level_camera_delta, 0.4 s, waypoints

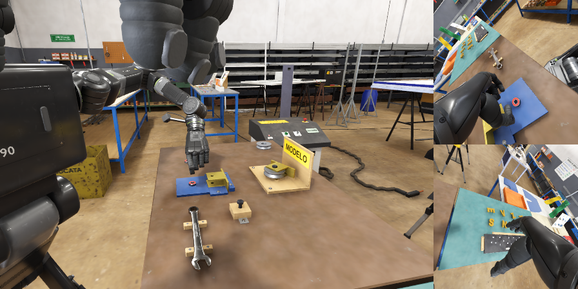R -62 -9 105, 0 100 0, 94 0 -33, 96, tips 15 -12 123, 21 106 124, 4 106 125, -13 107 122, -28 104 102. L -85 336 715, 0 100 0, -9 0 100, 20, tips 16 -22 106, 17 -71 108, 6 -43 74, -10 -40 66, -21 -39 59. Base. Camera 394, 0 32 95, 100 1 0

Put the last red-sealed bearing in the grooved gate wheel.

R500500501500500500500 L500500501500500500501t499501500i500500500m500500500r500500500l500500500 B467556498
